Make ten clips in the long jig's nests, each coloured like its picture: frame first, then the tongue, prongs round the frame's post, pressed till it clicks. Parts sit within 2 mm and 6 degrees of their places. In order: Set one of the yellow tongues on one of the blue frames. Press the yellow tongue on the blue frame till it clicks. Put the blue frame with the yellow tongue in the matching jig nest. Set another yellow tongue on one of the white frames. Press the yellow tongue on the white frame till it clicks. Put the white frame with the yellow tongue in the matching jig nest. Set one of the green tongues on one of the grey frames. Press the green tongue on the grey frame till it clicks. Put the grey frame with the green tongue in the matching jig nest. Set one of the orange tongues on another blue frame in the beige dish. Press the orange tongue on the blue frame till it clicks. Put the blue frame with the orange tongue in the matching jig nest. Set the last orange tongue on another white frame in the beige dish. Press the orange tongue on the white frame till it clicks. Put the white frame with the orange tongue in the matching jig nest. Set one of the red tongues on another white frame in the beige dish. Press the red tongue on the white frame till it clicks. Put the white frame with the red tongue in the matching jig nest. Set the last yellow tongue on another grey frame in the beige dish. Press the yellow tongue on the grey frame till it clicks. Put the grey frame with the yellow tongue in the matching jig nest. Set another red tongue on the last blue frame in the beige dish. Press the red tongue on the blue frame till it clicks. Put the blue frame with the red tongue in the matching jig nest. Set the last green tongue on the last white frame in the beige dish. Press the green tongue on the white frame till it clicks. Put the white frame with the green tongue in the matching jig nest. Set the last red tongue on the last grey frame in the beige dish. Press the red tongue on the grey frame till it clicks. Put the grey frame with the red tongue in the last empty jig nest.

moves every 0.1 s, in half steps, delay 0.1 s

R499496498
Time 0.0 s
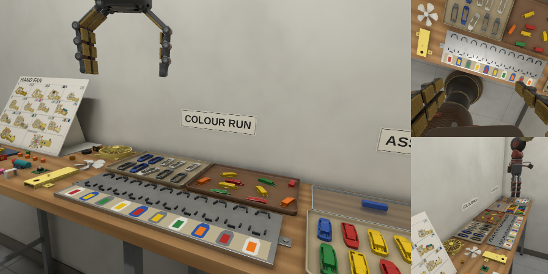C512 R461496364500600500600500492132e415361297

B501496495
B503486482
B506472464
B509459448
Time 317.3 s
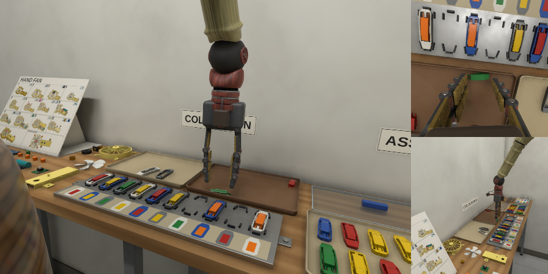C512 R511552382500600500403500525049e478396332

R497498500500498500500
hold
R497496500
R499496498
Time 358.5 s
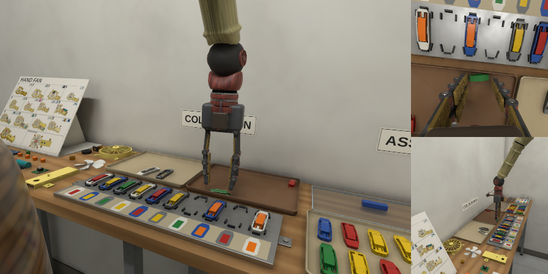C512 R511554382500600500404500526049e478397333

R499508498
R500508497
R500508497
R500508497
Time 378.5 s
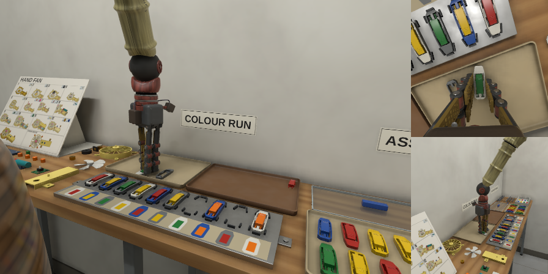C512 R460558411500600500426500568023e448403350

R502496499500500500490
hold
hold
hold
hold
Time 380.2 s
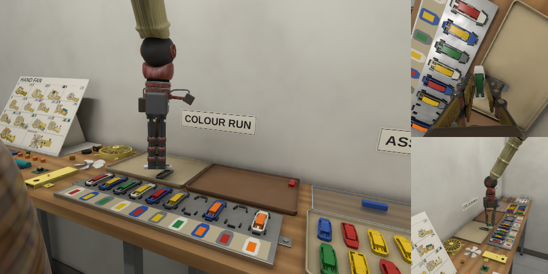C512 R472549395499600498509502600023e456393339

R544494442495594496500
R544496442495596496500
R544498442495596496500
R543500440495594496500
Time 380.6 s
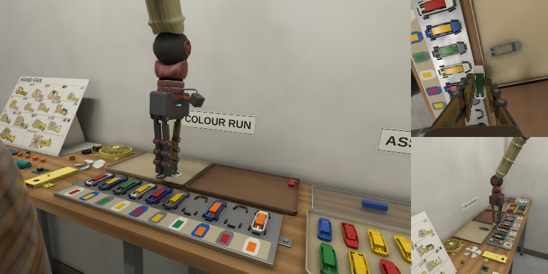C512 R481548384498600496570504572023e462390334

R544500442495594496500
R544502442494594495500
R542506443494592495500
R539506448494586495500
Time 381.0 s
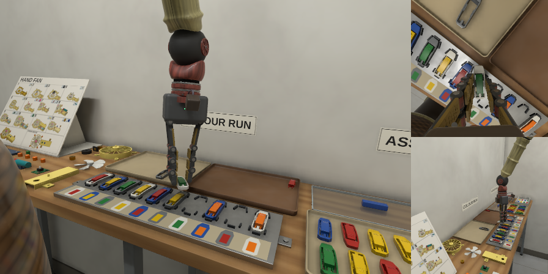C512 R489549373497600494598504520022e467390331

R535508454495576494500
R526508465496556495500
R516506475498536497500
R508502487499518498500
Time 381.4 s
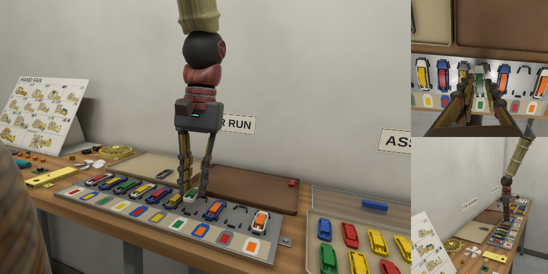C512 R496551363496600492593501464022e473390327

R501500494499506498500
hold
hold
R500502500
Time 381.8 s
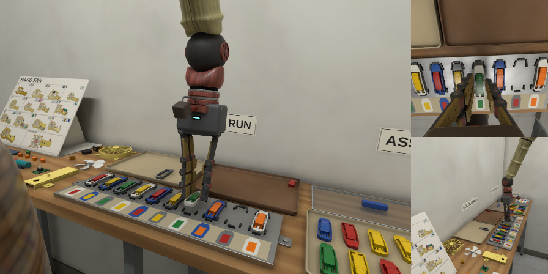C512 R497552363497600492591500459022e473390327

R500508500
R499510498
R500508497
R502504499
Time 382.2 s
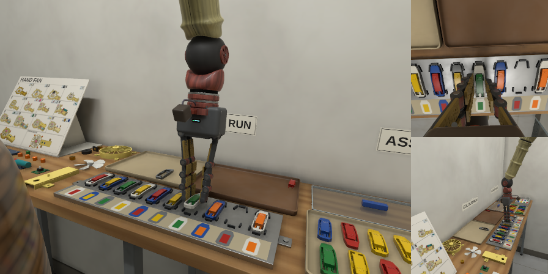C512 R497554363497600492591500459022e474392328

R500500500503502500500
R500498503504502499500
R501498502506504498500
R500500500505502496500
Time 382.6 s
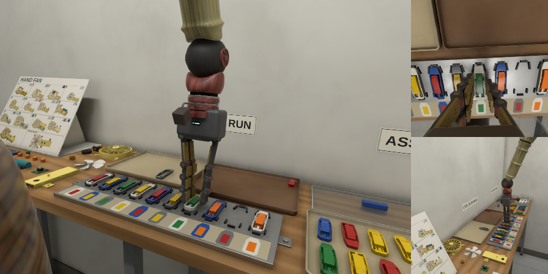C512 R497555363497600493591500459022e474392329

R500500497505500496500
R500498497505498496500
R500498497504498499500
R500498497503496500500
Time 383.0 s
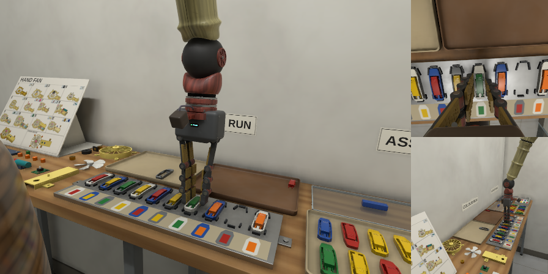C512 R497555363499600497591500458022e474392328

hold
R500498497502498499500
R499500496503500498500
R499500496503502498500
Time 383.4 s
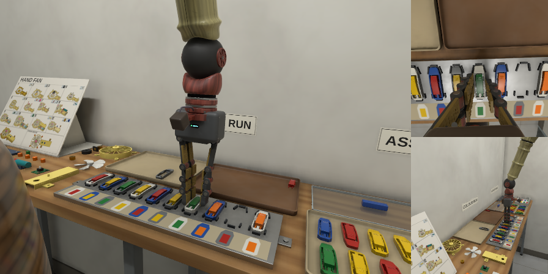C512 R497555363499600498592500460022e474391327

R499502496
hold
hold
hold
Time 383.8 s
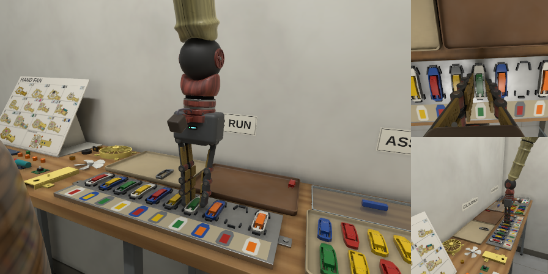C512 R497556363500600499591500459022e474392327

R500496497500500500510
R500496497500500500509
hold
hold
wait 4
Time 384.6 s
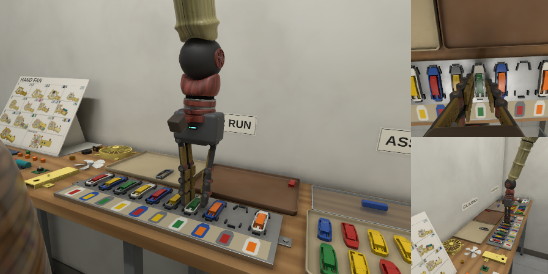C512 R497556363500600499591500459026e474392327

R500498500
hold
R499486498
R499468498
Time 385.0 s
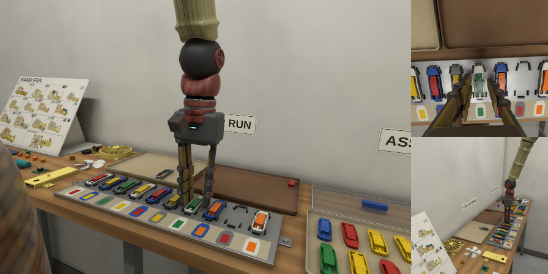C512 R497556363500600499591500459031e474392327

R508460504503500500482
R523468510505500504500
R544482519505502506500
R568488534509502508500
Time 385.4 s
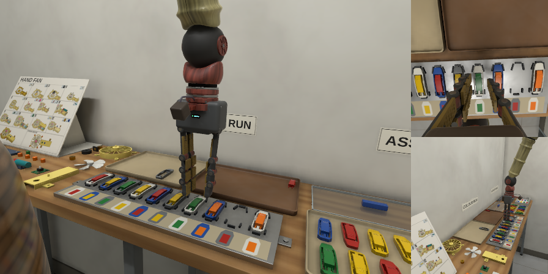C512 R500550364499600502591502459031e475388324

R586488545512502509500
R596486551514502509500
R598490551516502511500
R601492552516502511500
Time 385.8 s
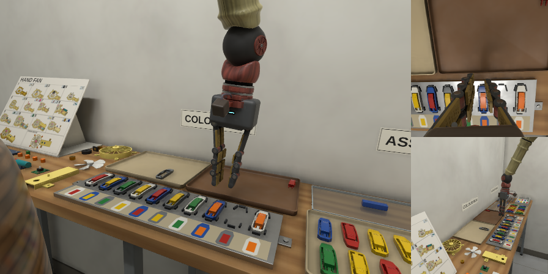C512 R515548373493599508590510458016e483392323

R602496553516502511500
R602498553516502511500
R601502554516502511500
R601506554516502511500
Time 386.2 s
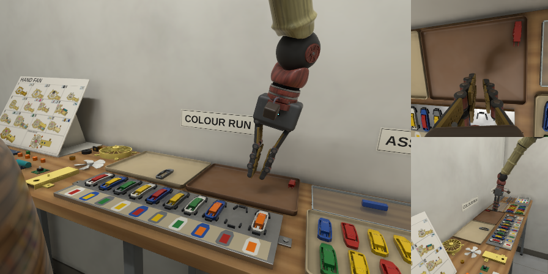C512 R540548385483597520588524459013e500406324

R594508552516502511500
R586510545514502509500
R568510537512502506500
R546510525508502504500
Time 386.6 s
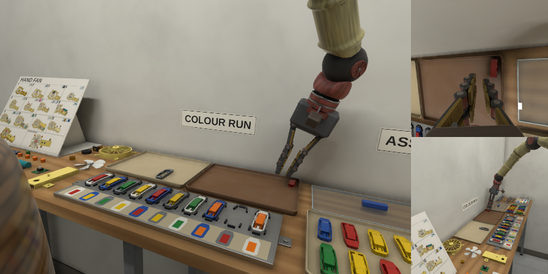C512 R560550396476593529585535461013e513422325

R524506515
hold
R498496501
hold
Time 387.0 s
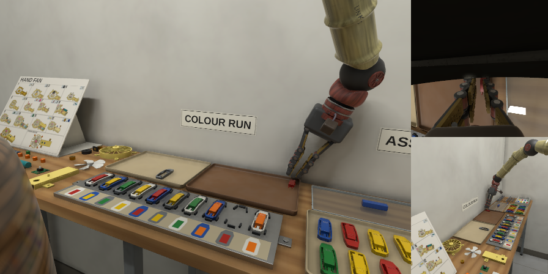C512 R565552399474591531585537461013e515426326

hold
hold
hold
R497496500
hold
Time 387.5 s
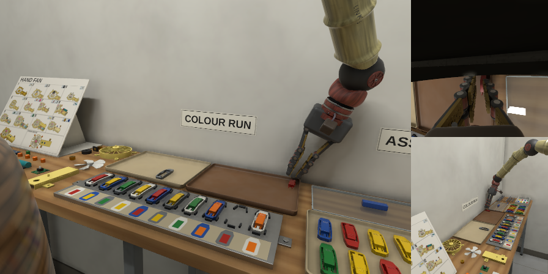C512 R565552399475592531585537461013e515426326

hold
R497506500500502500493
R496514501
R496516501501502502500
R497510500
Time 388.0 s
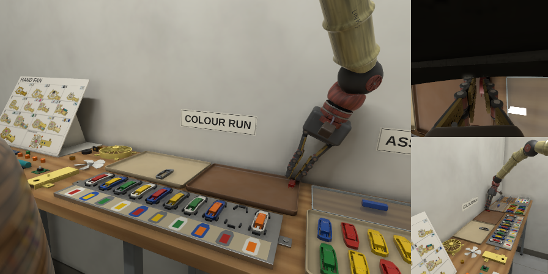C512 R565555399475591532584537460013e515428326

R498506497
R498502497
R496498498
R493498500
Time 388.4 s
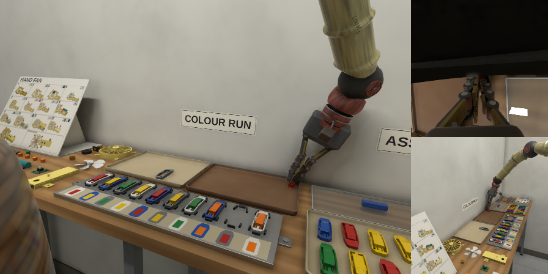C512 R565556399475591532584537460003e515429326

R493498500
R493496500
R492496499
R490496500
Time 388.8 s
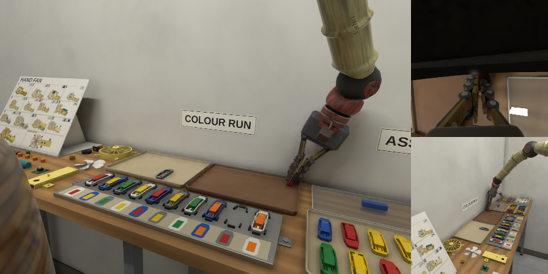C512 R564556399475591532584537460003e515428326

R487496502
R484496502
R482496503
R482496503
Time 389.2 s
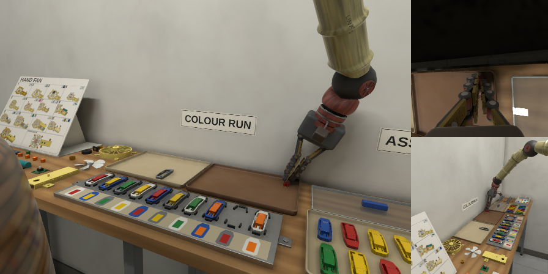C512 R562556400475591532584537460003e514428327

R486496501
R490496500
R494494499
hold
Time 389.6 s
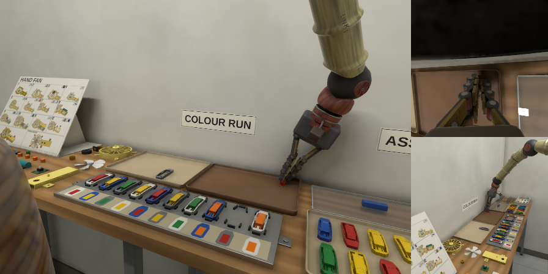C512 R559556400475591532584537460003e513426327

hold
hold
R497484500500500497522
R496474498498500497500
R491472494481500484500
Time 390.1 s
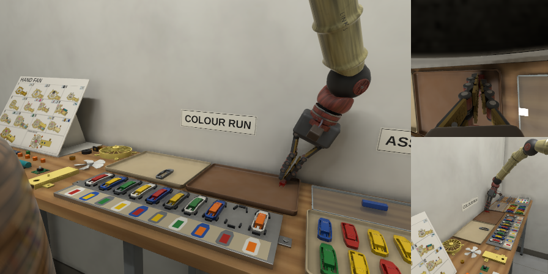C512 R559554400476592532584536460003e512424327

R484484489463502470500
R482490493457502462500
R485496494459502466500
R492496496473502478500
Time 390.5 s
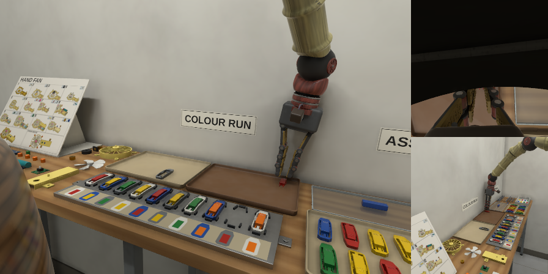C512 R557552399496600507588506453024e502418335

hold
hold
hold
hold
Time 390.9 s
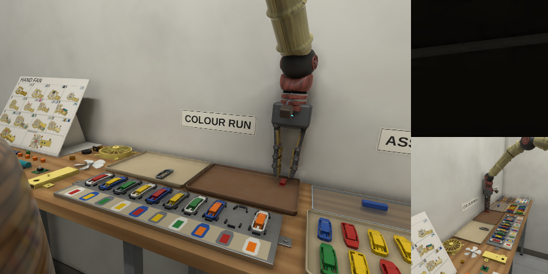C512 R557552398500600502588500453025e500417336

hold
hold
R496496498
R496496498
hold
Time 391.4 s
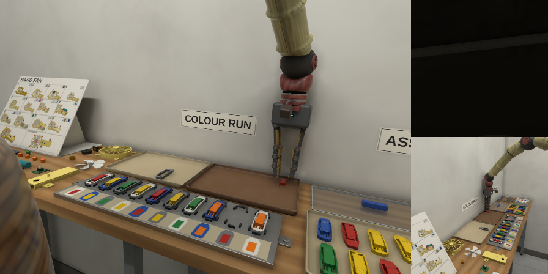C512 R556552399500600502588500453025e500418337

hold
R497506500500498500500
R497516500
R496520498
R497514500
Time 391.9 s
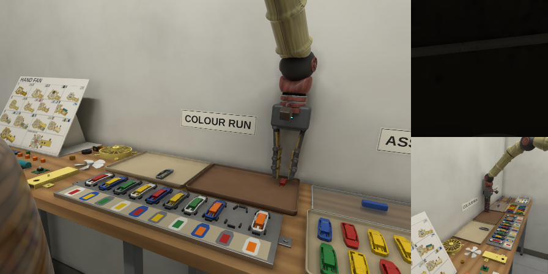C512 R556554399500600501589501454025e500419337

R497510500
R497506500
R497502500
hold
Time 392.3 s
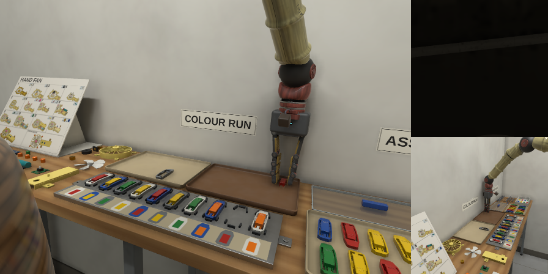C512 R556558399500600502589501454025e501421338

R499496498502500499483
hold
R498496497
hold
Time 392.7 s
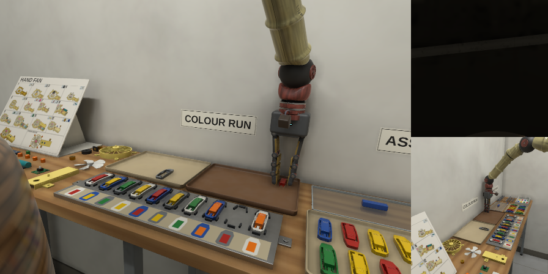C512 R556558399501600502589500454025e501421338

hold
hold
hold
hold
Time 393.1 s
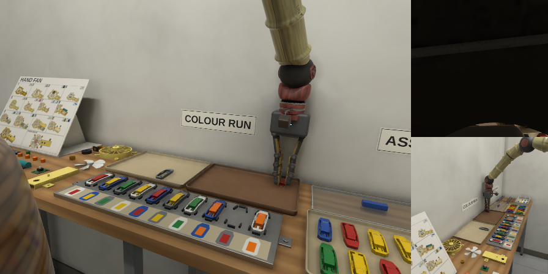C512 R556558399501600502589500454014e501421337

hold
hold
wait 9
R499494498
hold
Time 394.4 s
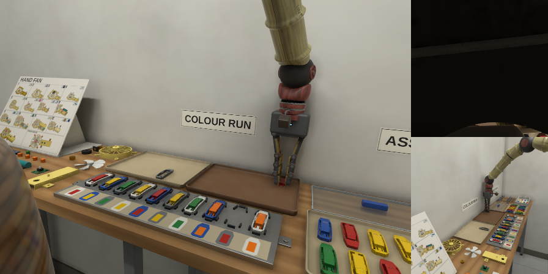C512 R556558399501600502589500454013e501421337

hold
hold
R497478500
R494460499
R480458500
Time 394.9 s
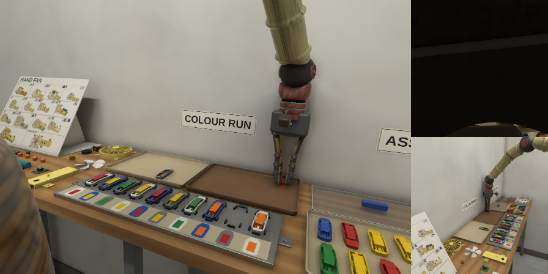C512 R556555399501600502589500454013e500418337

R457474500498498501500
R428484504500498503500
R403484508500496503500
R383484508502496503500
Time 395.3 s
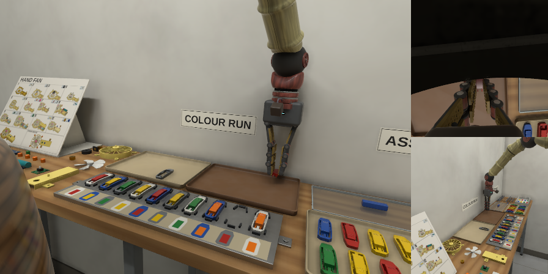C512 R546551399500600502589501454013e493411337

R372486506501496504500
R369490506501496504500
R370494507501496504500
R370496507502496506500
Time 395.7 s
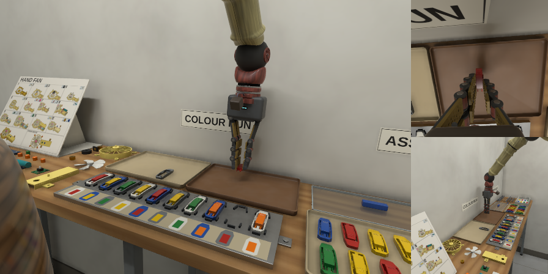C512 R523549401498600503590503457013e483404338

R370500507502496506500
R370502507502496506500
R372506506
R383508508502498506500
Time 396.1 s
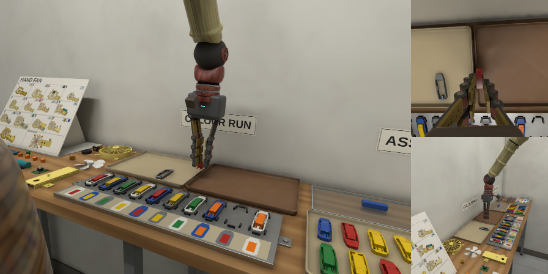C512 R493549403495600504591506460013e467399341

R398510507502496506500
R424510502
R451508502
R477504500
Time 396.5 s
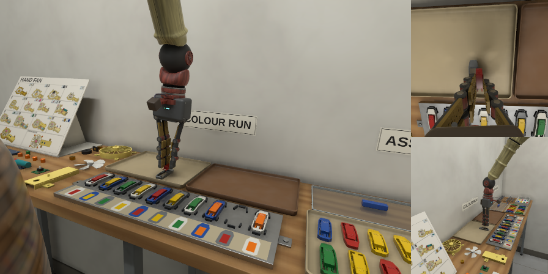C512 R475552405494600504592508461013e459398342

R493500498501500502500
hold
hold
hold
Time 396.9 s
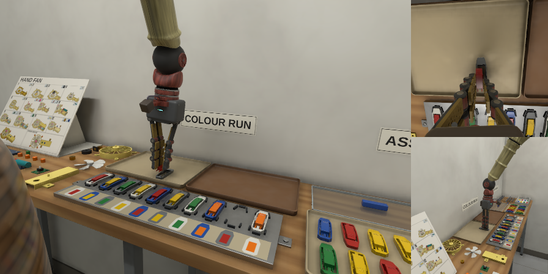C512 R472553405493600505592509461013e458399343

hold
R503498498
hold
hold
hold
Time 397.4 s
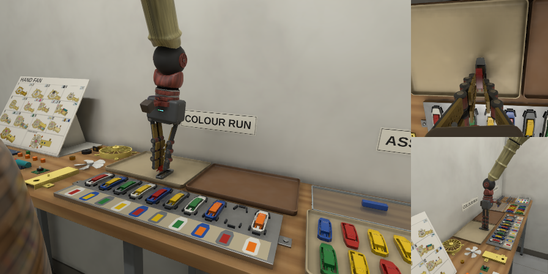C512 R472553405493600505592509461013e458399343

R504504499
R506512501500498500500
R504514499
R502508499
R500502497
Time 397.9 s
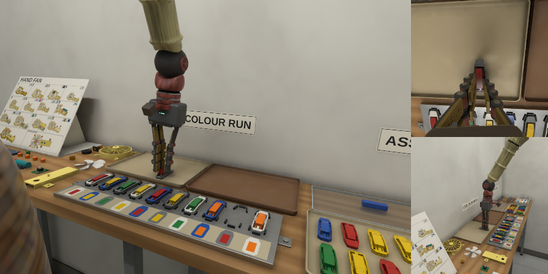C512 R473556405493600505592509462013e459401344

hold
R502498496
R505498496
R506498495
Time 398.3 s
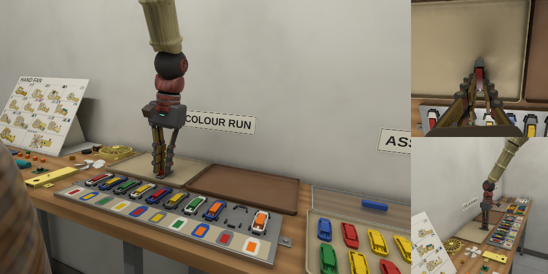C512 R473556405493600505592509462013e459401344

hold
R505498496
hold
hold
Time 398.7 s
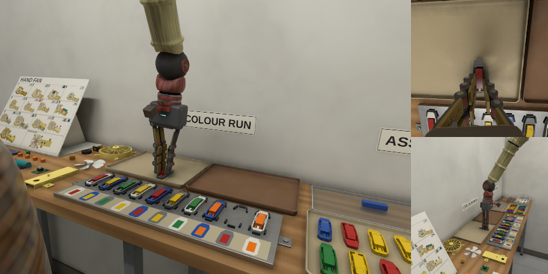C512 R474556405493600505592509462013e460401344

hold
R500496500
R500496500500500500510
R500496500500500500506
hold
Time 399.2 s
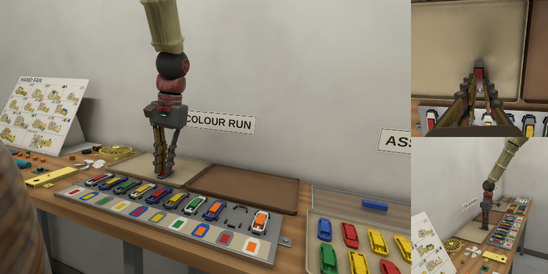C512 R474556405493600505592509462013e460401344

hold
hold
hold
R500496497e504498512
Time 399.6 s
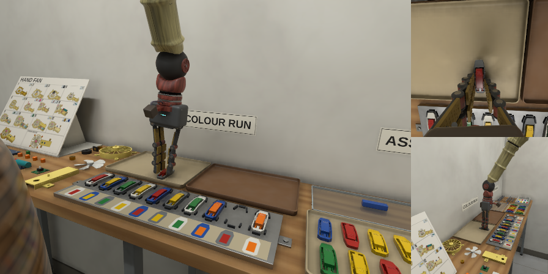C512 R473556405493600505592509462019e459401344

R500492497e504498509
R502488499e503498508
R504488509499500498500
R506494515496500498487
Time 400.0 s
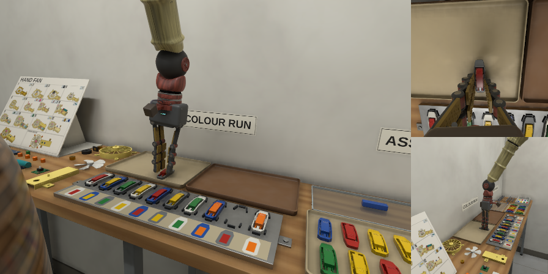C512 R474555406493600505592509462019e460400345

R507498512
hold
hold
R499494496500500500500
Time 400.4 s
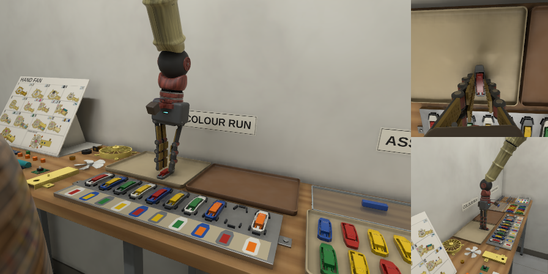C512 R475555408493600503592507462019e460401346

hold
hold
hold
R500498497
